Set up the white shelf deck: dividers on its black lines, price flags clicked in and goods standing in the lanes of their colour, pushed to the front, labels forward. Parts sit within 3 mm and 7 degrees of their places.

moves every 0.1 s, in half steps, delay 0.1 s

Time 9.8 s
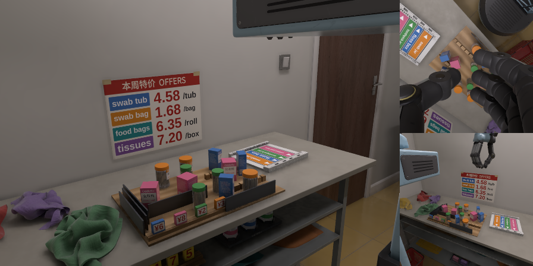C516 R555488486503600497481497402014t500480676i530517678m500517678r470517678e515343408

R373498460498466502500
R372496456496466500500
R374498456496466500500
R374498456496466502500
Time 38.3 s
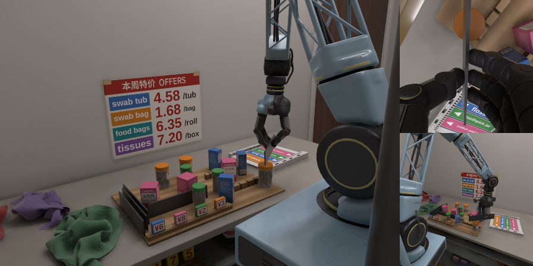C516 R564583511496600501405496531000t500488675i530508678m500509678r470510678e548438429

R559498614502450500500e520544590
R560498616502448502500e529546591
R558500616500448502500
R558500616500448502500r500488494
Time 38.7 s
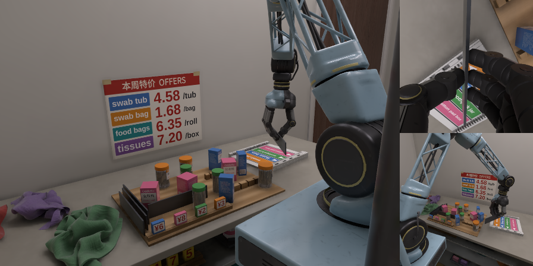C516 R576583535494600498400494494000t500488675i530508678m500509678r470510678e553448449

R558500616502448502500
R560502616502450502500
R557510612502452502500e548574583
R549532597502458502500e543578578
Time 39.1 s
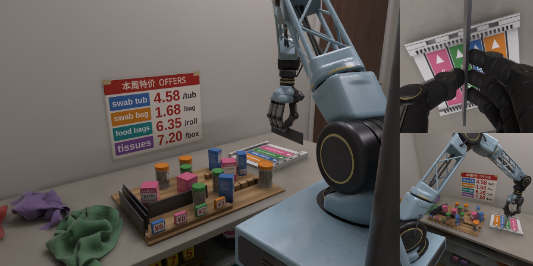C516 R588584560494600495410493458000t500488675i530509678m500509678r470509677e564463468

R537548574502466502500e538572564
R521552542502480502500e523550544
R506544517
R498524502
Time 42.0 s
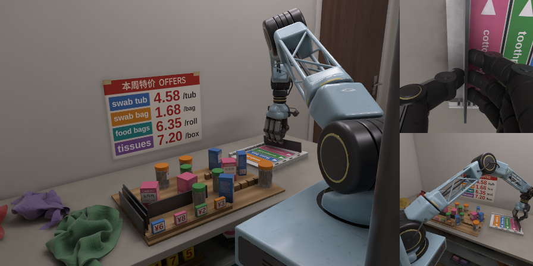C516 R589608588499600499419499441000t500488675i530508677m500509678r470510678e565490487

R500500500500500500500
hold
R500500500502500502500
hold
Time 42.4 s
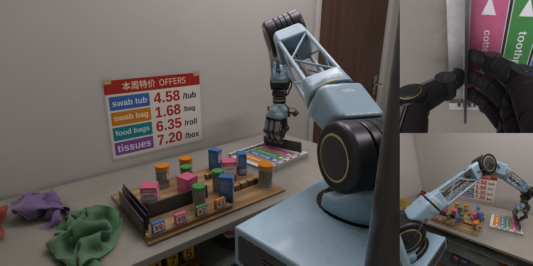C516 R589608588499600498419498441000t500488675i530508677m500509678r470510678e565490487

hold
hold
R502498500
R502488500
R502478500504498502500
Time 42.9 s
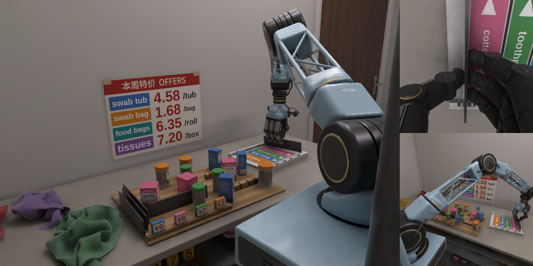C516 R589608588499600498419498441000t500488675i530508677m500509678r470510678e565489487

R502480500506498503500
R502490500507500505500
hold
R500498500502500502500
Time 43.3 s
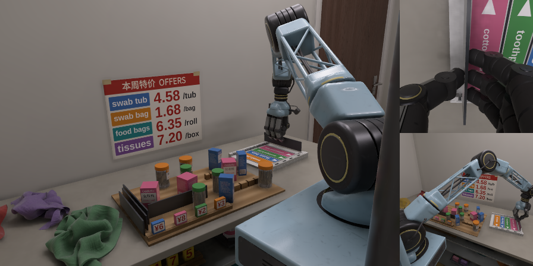C516 R589605588497600502420499440000t500488675i530508678m500509678r470510677e567486485

R500498500
hold
hold
R500504500
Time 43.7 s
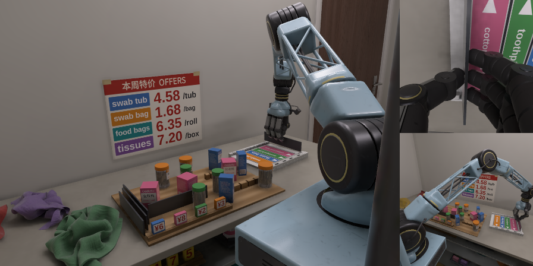C516 R589604589496600503420499440000t500488675i530508678m500509678r470510677e567486485

R500508498
R502510498
R504506496
R502506498
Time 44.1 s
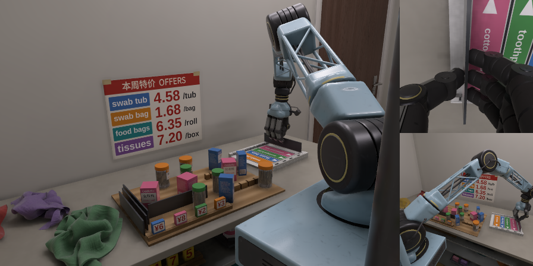C516 R590606588496600503420499440000t500488675i530508678m500509678r470510677e567486485

R500506500498500498500
R498508500
R498510500498500498500
R498514502
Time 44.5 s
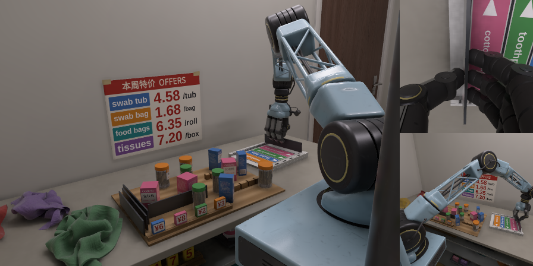C516 R590606588498600501420499440000t500488675i530508678m500509678r470510677e566487486

R500500502
R500500500
hold
hold
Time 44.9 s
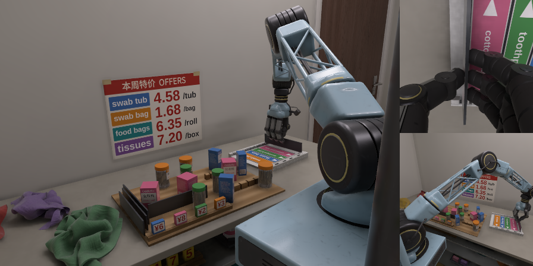C516 R590606588498600501420499440000t500488675i530508678m500509678r470510677e566488486

hold
hold
R500498498
R501488490498500500500
R506478481
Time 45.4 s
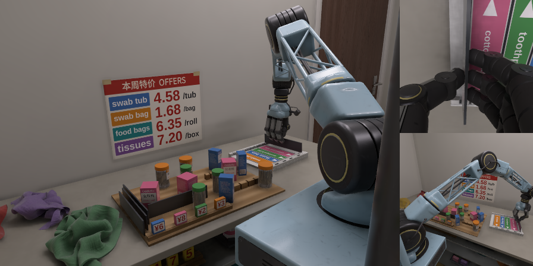C516 R590606588498600500420499440000t500488675i530508678m500509678r470510677e566487486

R511470473
R514470464500500498500
R514472460498500498500
R514474460
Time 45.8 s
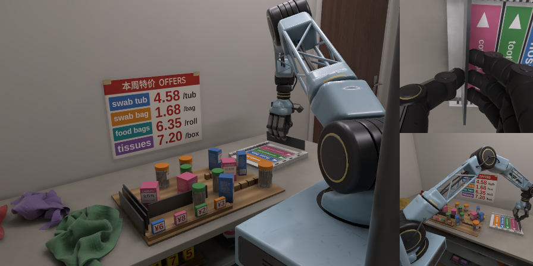C516 R592600581499600500420499440000t500488675i530508678m500509678r470510677e567479481

R514476464498500498500
R512480468
R504488481
R502494496498500500500
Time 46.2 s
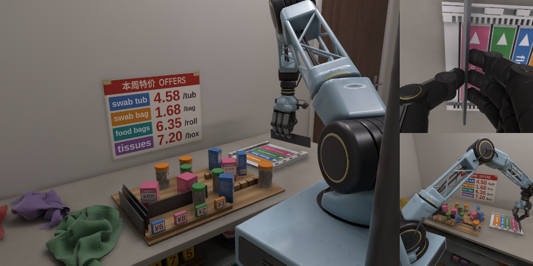C516 R595596574499600499420499440000t500488675i530508678m500509678r470510677e567473476

R500500500
hold
R498500502
R492504521498500504500
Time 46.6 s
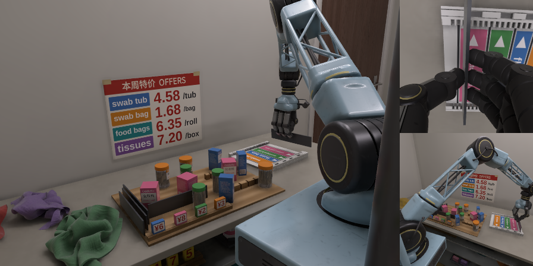C516 R595596574499600498420498440000t500488675i530508678m500509678r470510677e567473477

R485512542497502510500
R477524563496502515500e521566546
R474532567496502517500e524580552
R481538548
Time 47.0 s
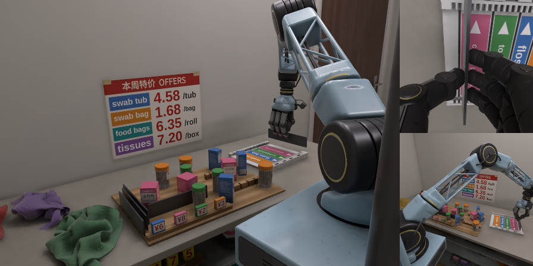C516 R591599584492600496420491441000t500488675i530508678m500509678r470510677e571486485

R494538519501500506500
R498522502
R500506500
hold
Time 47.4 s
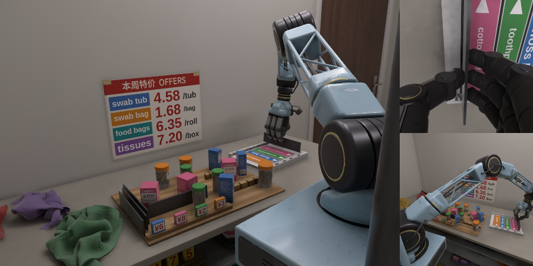C516 R589605588488599495420487441000t500488675i530508678m500509678r470510677e573491488

hold
hold
R500500500
R500502498
R502506498
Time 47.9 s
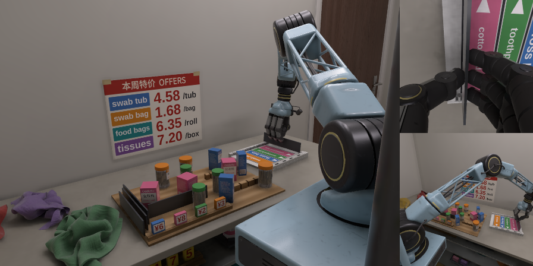C516 R589605588488599496420487441000t500488675i530508678m500509678r470510677e573491488

R502508498500500498500
R502508498
R500506498498500498500
R500506500
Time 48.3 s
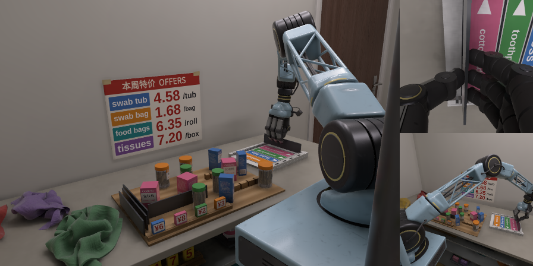C516 R589607588488599495420488441000t500488675i530508678m500509678r470510677e572491489

R498508502498500498500
R498508500498500498500
R498510500498500498500
R498510500498500498500
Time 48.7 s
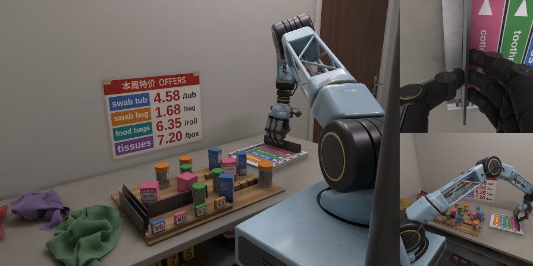C516 R589609588490599493420488442000t500488675i530508678m500509678r470510677e572494490

hold
hold
hold
Rt500510496i500495498m500492497r500493497
R500502500t500499500i500499500m500499500r500499500
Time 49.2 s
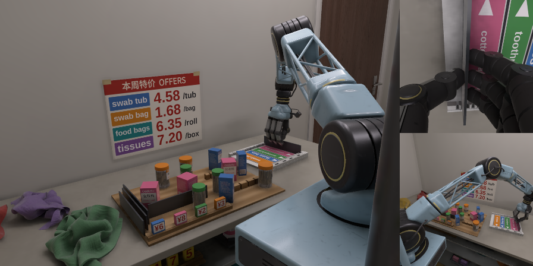C516 R589609588490599493420488442000t500488675i530509678m500509678r470510677e572494490

R500500500i500501500m500501500r500501500
hold
R498500500t500500499i500501500m500501500r500501500
R498498500t500499500i500501500m500501500r500501500
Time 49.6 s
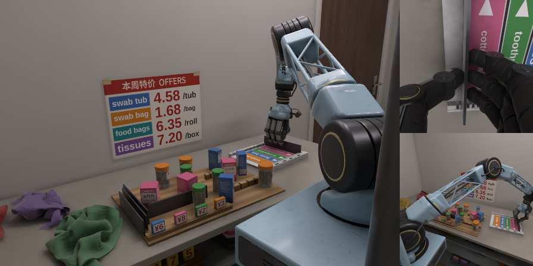C516 R589609588490599493420488442002t500486676i530510678m500511678r470511677e572494490

R498494498t500495500i500506500m500505500r500505500
R498488498t500494500i500508499m500508499r500507500
R498470496i500506500m500506500r500505500
R493450493t500498500
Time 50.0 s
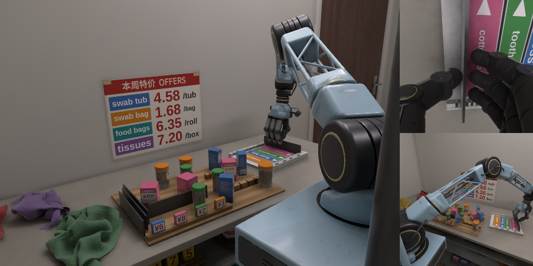C516 R589606588490599493420488442013t500481675i530516678m500517678r470517677e572492489

R475432473500492500500
R454426449502482500500e466420452
R433438427502476500500e455408437
R422458412502472498500e454410431
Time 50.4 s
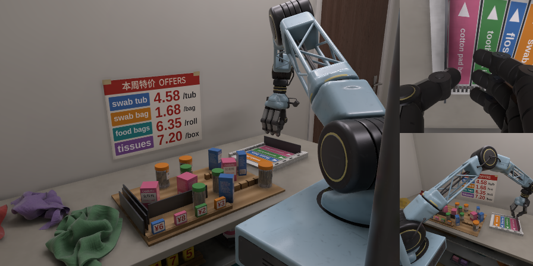C516 R580592578491599494426489433014t500480675i530517678m500518678r470517678e566477479

R417478405500468498500e456418431
R414488403500466498500e460428432
R414494403500468500500e464436434
R414498401500468500500e468444433
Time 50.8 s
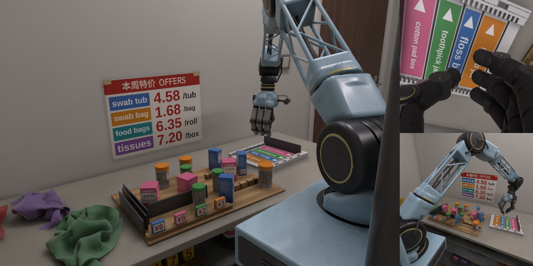C516 R562589558493600493444491418014t500480675i530517678m500518678r470517678e557460464

R414498401500468500500e470448435
R414498403500468498500
R413500405500468498500
R414500403500468500500
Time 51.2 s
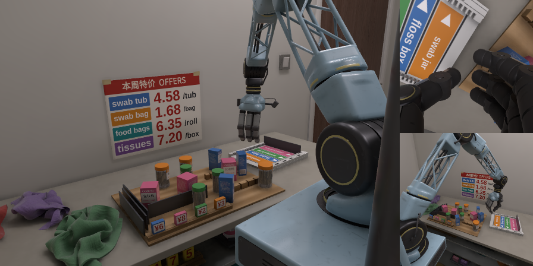C516 R544589537496600493465492407014t500480675i530517678m500518678r470517678e551450450

R414498403500468500500
R416498403500468500500e477470442
R412500403498468498500
R412500403498468498500
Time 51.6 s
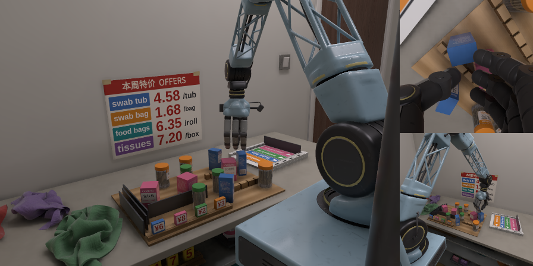C516 R526589516498600493488493401014t500480675i530517678m500518678r470517678e547443437

R416498403498468500500
R416498403500468500500
R414500403500468500500
R412500403498468500500e477486456
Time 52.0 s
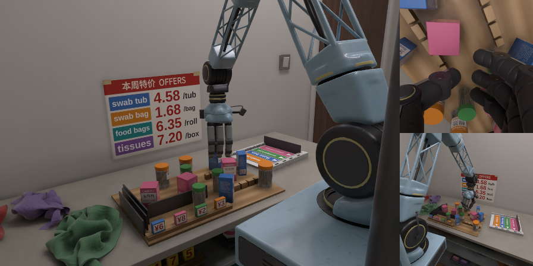C516 R508589495501600493512493401014t500480675i530517678m500518678r470517678e544438427

R414500403498468500500e475490459
R414500401498468500500e478492462
R414500401498468500500
R417502405498468500500
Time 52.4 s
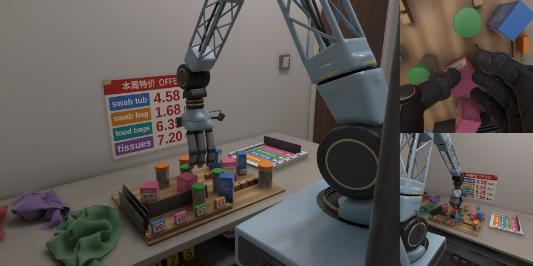C516 R490589475503600493535492407014t500480675i530517678m500518678r470517678e539436418

R421506410498470500500
R431510421498474500500
R449512443498482500500
R468514465498488500500
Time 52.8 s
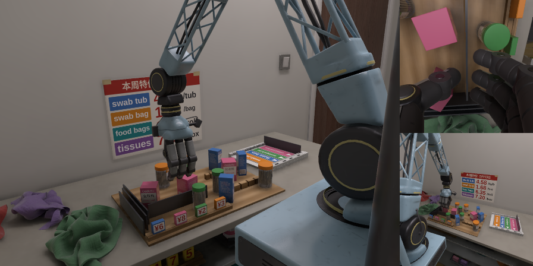C516 R476591458505600493552492415014t500480675i530517678m500518678r470517678e534436414

R486508483
hold
R500500500
hold
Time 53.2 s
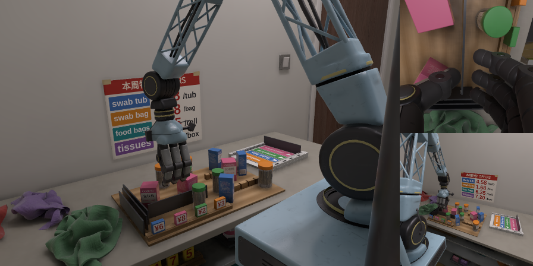C516 R474592456505600493554491416014t500480675i530517678m500518678r470517678e533437414

hold
hold
R502526502
R504554502500498500500
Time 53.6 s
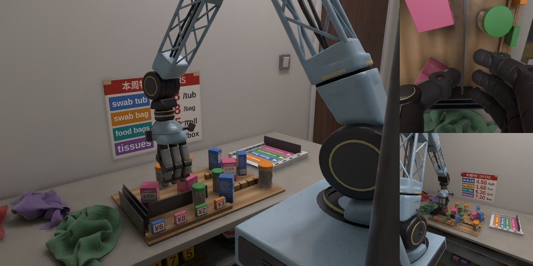C516 R474593456504600493554491416014t500480675i530517678m500518678r470517678e532438416

R502570502
R500566502e479528547
R500552500e491524547
R502536500e494516533
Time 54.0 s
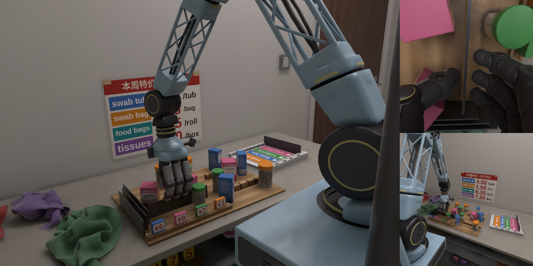C516 R474607457505600492555491417014t500480675i530517678m500518678r470517678e527444425

R500518498e495508513
R500506498e498502502
Re502500498
hold
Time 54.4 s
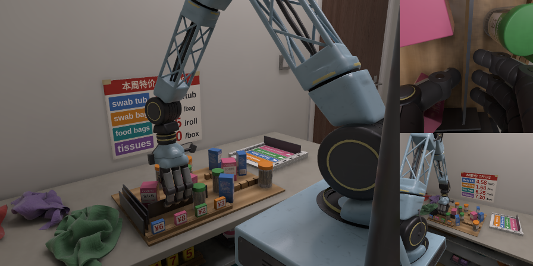C516 R474610456505600492555491417014t500480675i530517678m500518678r470517678e526445426

Ri500498500m500498500r500499501
Rt500504501i500494500m500495500r500496501
Rm500495500
Rt500504500i500494500m500495500r500494500
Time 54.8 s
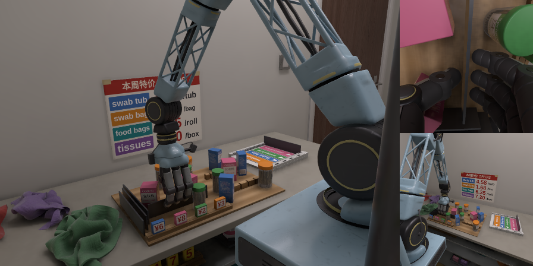C516 R474610456505600492555491417009t500482676i530513678m500514678r470515679e526445426

Rt500506500i500494500m500494500r500494500
Rt500506500i500495500m500494500r500494500
R500496500r500495500
R500474500t500505497i500497498m500498498r500497498
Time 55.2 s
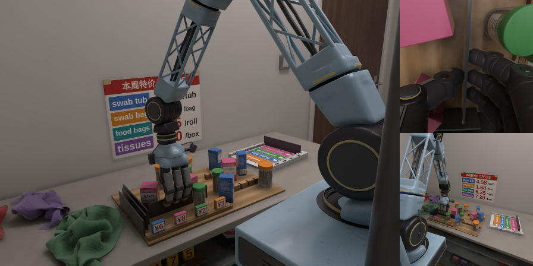C516 R474609456505600492555491417001t500486677i530509679m500510679r470510679e526445426

R502446502t500513493i500492496m500494496r500493496
R504410504502502500500t500521488i500488494m500489494r500489494
R512390513500506500500t500523488i500487494m500488495r500488494
R539402540500516500500i500487494r500488495
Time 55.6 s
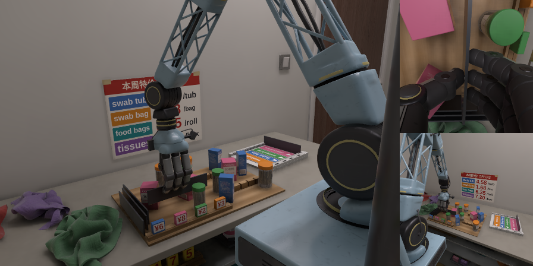C516 R475592457504600493553492416000t500487675i530509678m500509677r470509678e536437418

R570434570500526500500
R591468590500534500500
R596490596500538500500
R596500596502538498500e519502524
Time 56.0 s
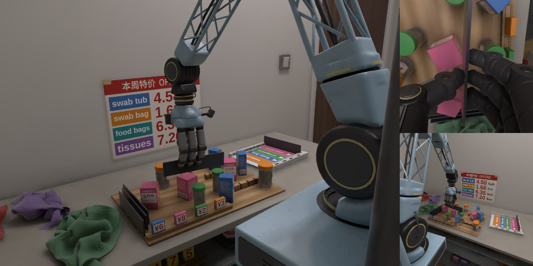C516 R492583474502600493533492406000t500487675i530508678m500509678r470509678e547434418

R596502596502538498500e515504526
R596500596502538500500e518506530
R600500597502538500500
R597500596502538498500
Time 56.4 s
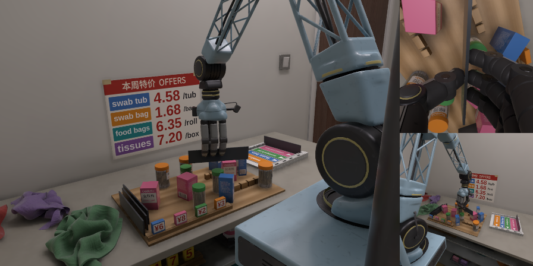C516 R512584495500600493505493400000t500487675i530508678m500509678r470509678e551435424

R595500594502538498500
R595500594502538500500
R598500596500538500500
R597500596500538500500e514526553
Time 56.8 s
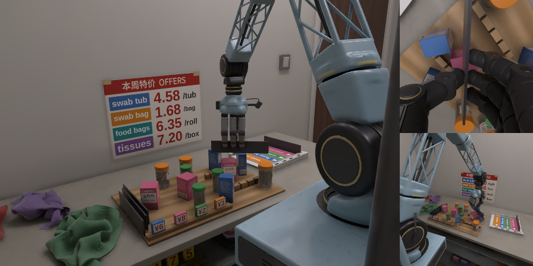C516 R533584515498600493477493403000t500487675i530508678m500509678r470509678e555439435

R596500596502538500500
R595500594502536498500
R597500594500536498500
R596502596500538500500
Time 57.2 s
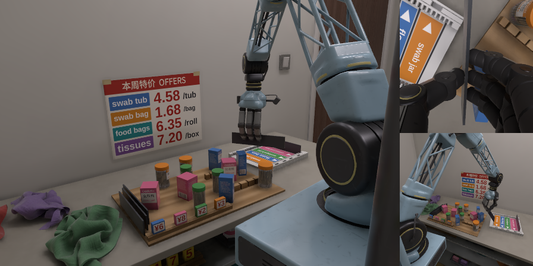C516 R553584535497600493451492413000t500487675i530508678m500509678r470509678e559446447

R596500596500538500500e521544562
R595502594500538500500e521548564
R593508592500536500500e526552566
R584528581500532500500
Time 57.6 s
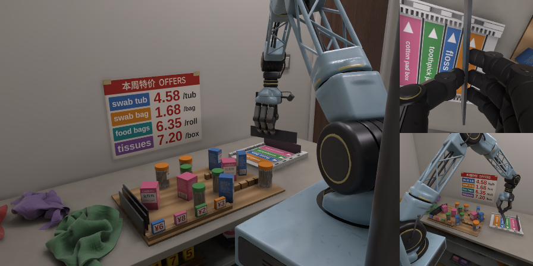C516 R573584556495600493429491430000t500487675i530508678m500509678r470509678e565457461

R568548565502526500500
R539554538502516500500
R516546516
R502526502502502498500
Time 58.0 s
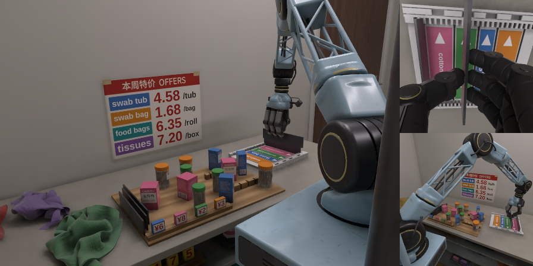C516 R583594565494600494421491440000t500487675i530508678m500509678r470509678e569467472

hold
hold
hold
R490506519504500500500
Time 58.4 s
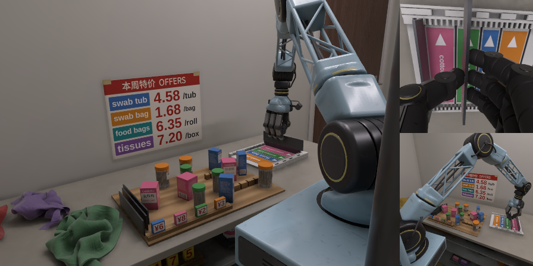C516 R583596565495600494420492440000t500487675i530508678m500509678r470509678e568467472

R481512542508500499500
R471522562510500497500
R469528566510500497500e475542531
R479536545508500497500
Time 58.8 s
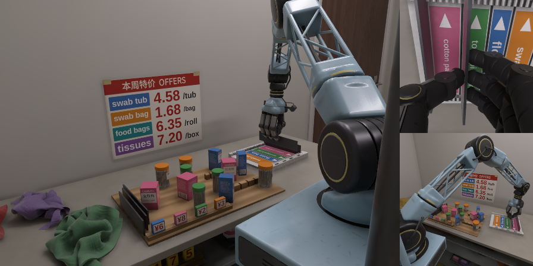C516 R578600577496600500420497440000t500487675i530508678m500509678r470509678e565474477

R492536519
R500522502
hold
hold
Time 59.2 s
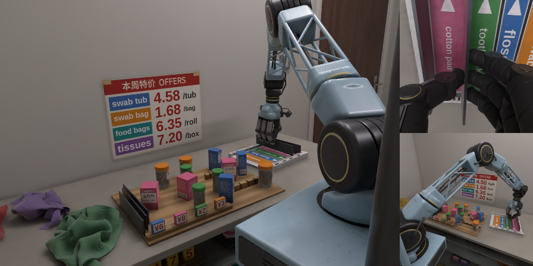C516 R577605579497600501420498440000t500487675i530508678m500509678r470509678e564477479

hold
R500500500
R502502500
R504506498
R504508498
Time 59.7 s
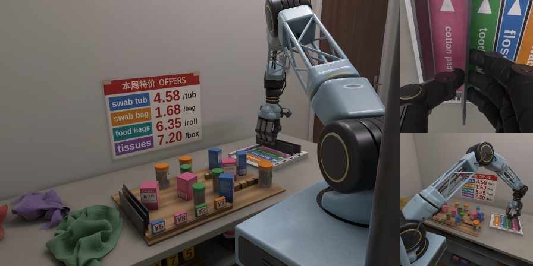C516 R577605579497600502420498440000t500487675i530508678m500509678r470509678e565477479

R502506498500500498500
R500506500
R498508500498500498500
R498510500
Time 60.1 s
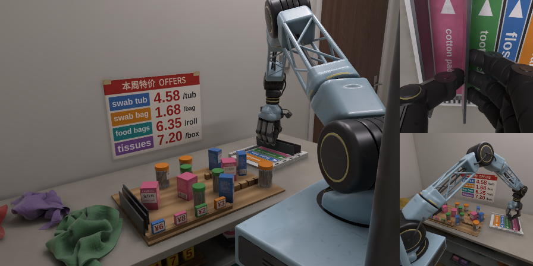C516 R577606579498600501420499440000t500487675i530508677m500509678r470509678e564478480

R498514502498500498500
R500500500500500500500
hold
hold
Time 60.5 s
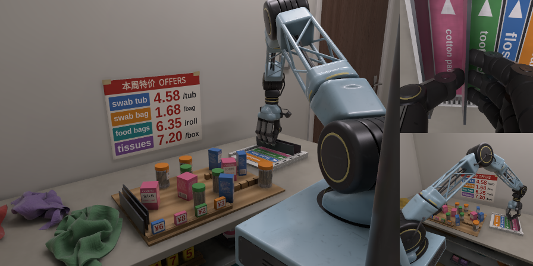C516 R577606579499600500420499440000t500488675i530508678m500509678r470509678e564478480

hold
hold
hold
R500492502502500502500
R500486504504500504500
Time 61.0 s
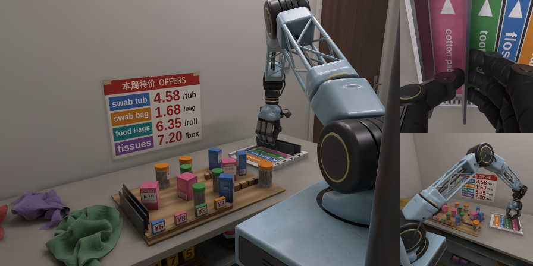C516 R577606579498600501420499440000t500488675i530508678m500509678r470509678e564478480

R500488504
hold
R498498500
hold
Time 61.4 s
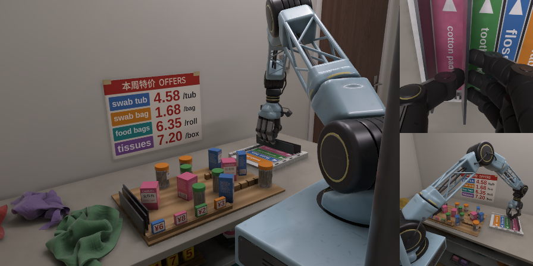C516 R577605579497600502420499440000t500488675i530508678m500509678r470509678e565477479

hold
hold
R500502500
R500506500
R500508498
